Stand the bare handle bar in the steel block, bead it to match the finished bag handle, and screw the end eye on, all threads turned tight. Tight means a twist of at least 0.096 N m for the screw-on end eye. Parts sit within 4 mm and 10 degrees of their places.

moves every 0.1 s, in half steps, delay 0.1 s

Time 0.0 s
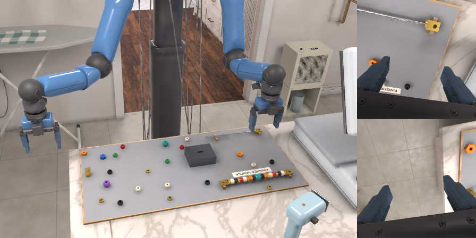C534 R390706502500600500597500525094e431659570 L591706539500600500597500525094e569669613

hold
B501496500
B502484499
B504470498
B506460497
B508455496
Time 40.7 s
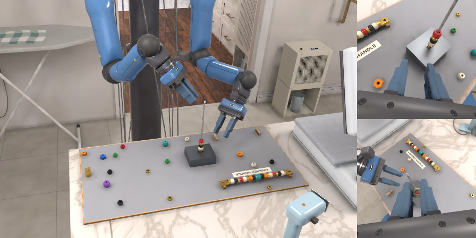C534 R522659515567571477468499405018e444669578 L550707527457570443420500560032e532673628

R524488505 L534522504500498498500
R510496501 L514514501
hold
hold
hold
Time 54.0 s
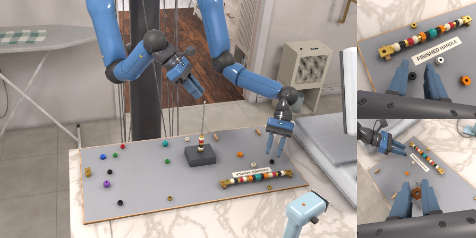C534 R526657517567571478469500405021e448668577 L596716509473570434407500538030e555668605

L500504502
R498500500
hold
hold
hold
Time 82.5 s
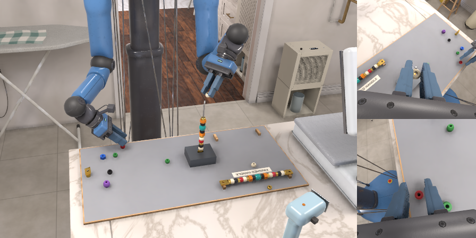C534 R457718530570571510515500401030e428673603 L530657517456571445422500562018e539670605

R500530500500498500482 L485514481
R500522500 L491522489
R500510498 L498530496
L500550500
L500566502500500500514
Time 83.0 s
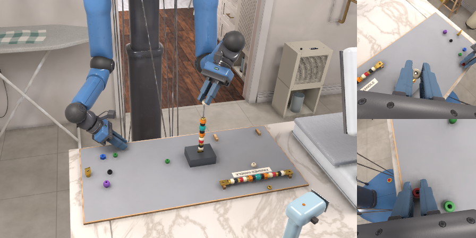C534 R457724530570571511515500401017e428673602 L527664513456571445422500562018e538671606

L500560502
R500500502 L500542502
L500522500
R500498500 L500508500
R502486498500502502500
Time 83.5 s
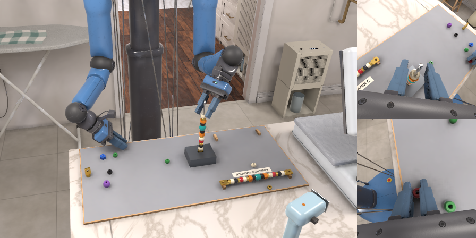C534 R457724530570571511515500401017e428673603 L527676514456571445422500562032e536672614

R506472498502502506500
R520450497501504510500
R536430496501508512500 L502498502
R550422493501510514500 L508498508
R563420489499512512500 L515500519
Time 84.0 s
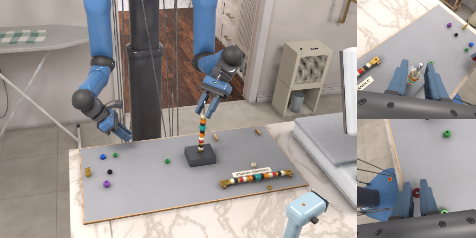C534 R463711529564577508510502401017e428673604 L528676514456571445422500562032e536672614

R569420488499512510500 L530502530500498500500
R571422486498514508500 L546508533500494500500
R575424486496514506500 L562520509500486500500
R577426486496516502500 L573536478500478500500
R579428484496516498500 L579544452500472500500
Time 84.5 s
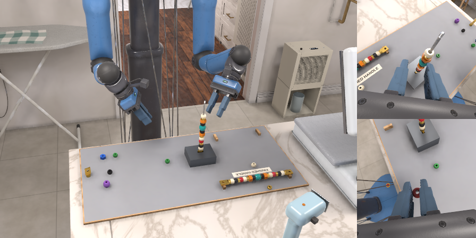C534 R483689526557582498497500400017e429673598 L540679519461571441417500556032e536673619

R581428482496516496500 L579550438500468500500
R583430480496516494500 L578552432500468500500
R585432483496518492500 L576550432500468498500
R587432483497518488500 L574550434500466498500
R587434483497516486500 L574552434500466500500
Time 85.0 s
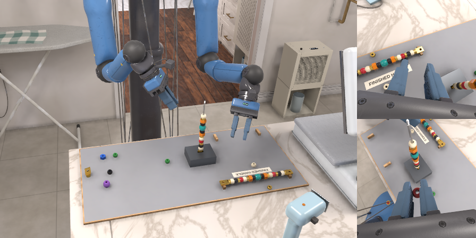C534 R506670521559579486480497402017e437671585 L561693501479571433404499529032e540672612

R581442484499514484500 L572554432500468500500
R571454486499512484500 L572554432498468498500
R553470487501508488500 L570556434498466498500
R532484492500504492500 L563554439500468498500
R514494497500502496500 L549548451500474498500
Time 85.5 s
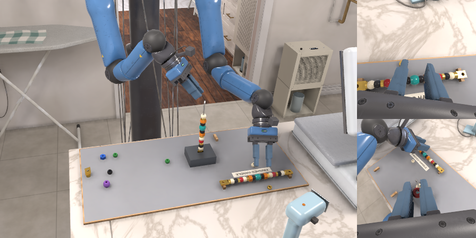C534 R525657517567571478469500405017e448668577 L581709483500571429400499499032e546668598

L534540464500480498500
L519526481500486498500
L506512492
hold
hold
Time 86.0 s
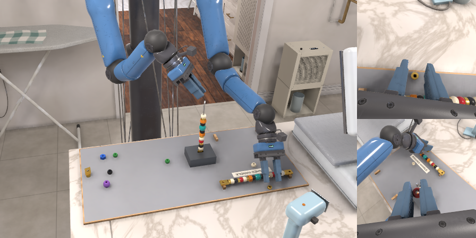C534 R526657517567571478469500405017e448667576 L588717476510571430401500486032e550663589

hold
hold
R508500496 L500506498500498500500
R518502495 L498512498
R522508493 L498518498
R522512493 L498522498
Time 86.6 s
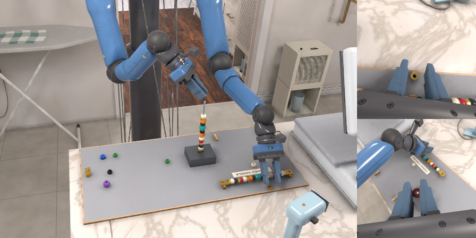C534 R529658516567571478469500405017e449667576 L588719476511571430401500485032e550663589

R514518497 L500522498
R504526500 L500518500498500500478
R498542500 L500510502
R498552500500500500515 L498506502
R500546502
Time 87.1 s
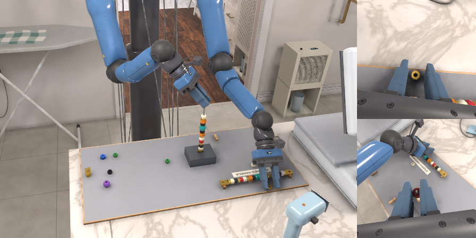C534 R531666515567571478469500405017e448668578 L588724476511570430401500485032e550663588

R500534502
R500518500
hold
R500500500
L500498500
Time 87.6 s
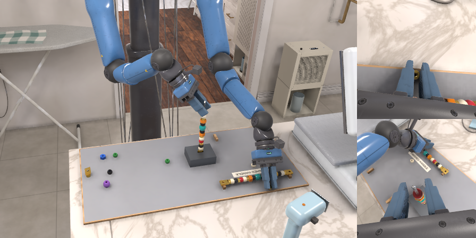C534 R531672515567571478469500405032e446669581 L588724475511570430401500485015e550663588

L498486502500502500500
R498498500 L494470506500506500500
R490498503 L481450517502514500500
R475498509 L466430528500520500500
R455502514 L454418540500524500500
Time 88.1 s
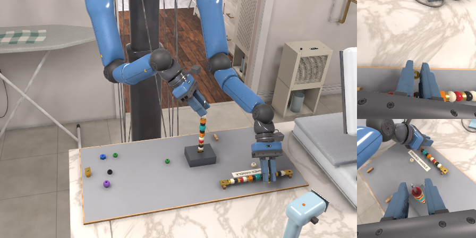C534 R530672515567571478469500405032e445669581 L585715478506571430400500492015e549664591

R437506515 L445418547500526502500
R422516504 L439420551500528502500
R412530491 L437422553500528500500
R409540479 L437424553500528500500
R409546471500498500500 L435428553500528502500
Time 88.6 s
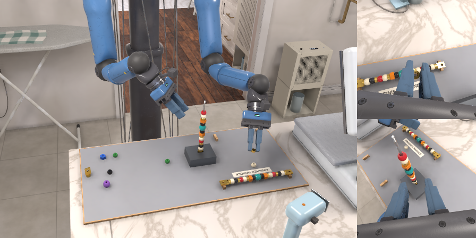C534 R510677516567571478469500405032e435672589 L569693492489571430401501517015e544669603

R412550467 L433430552500528502500
R412550467 L431430554502528500500
R412552467 L429430554502526500500
R412552467 L427430554500528502500
R412552467 L427432552500528502500
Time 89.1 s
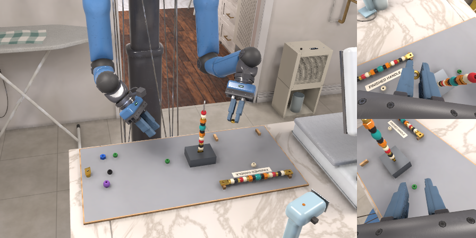C534 R484691507568570479470500405032e430673594 L551673507472571435409501541015e540671609

R414554465500498502500 L427434550502528502500
R414556463 L432442540502524502500
R416556465 L438452527500520500500
R422556468 L455470512500514500500
R428554470 L472486500500510502500
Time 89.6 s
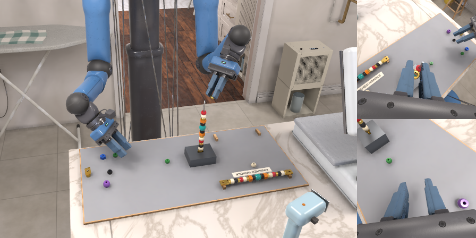C534 R460707497568570480471500404032e427673589 L533658518458571443420501559015e539671607

R445548477498500502500 L486494497
R467536486
R484520493
R496508500500500500500
hold
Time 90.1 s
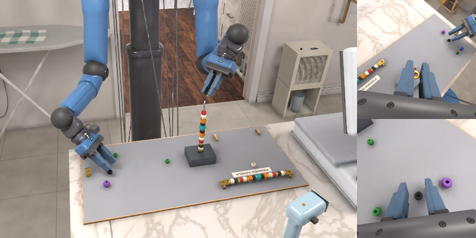C534 R450717493568570480472499404032e425671583 L530657517456570444421500562015e539671606

hold
hold
R500510500 L494500494
R500520500 L489504487
R500526500502500502500 L487508483
R500528500502498502480 L487512483
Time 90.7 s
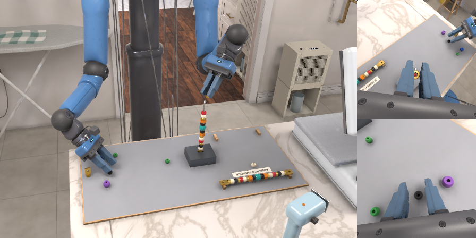C534 R450719493568570480472500404032e425671583 L529657516456570444421500562015e539670605

R500520500 L493518490
R500510500 L496524498
L500532502
L500538502500500500515
L500534502
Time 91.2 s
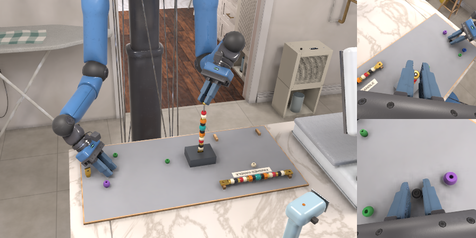C534 R450724493568571481472500404018e424671582 L527663514456570444421500562015e538671608

R500500500 L500524500
hold
R500498500 L500502500
R502486502
R508472504
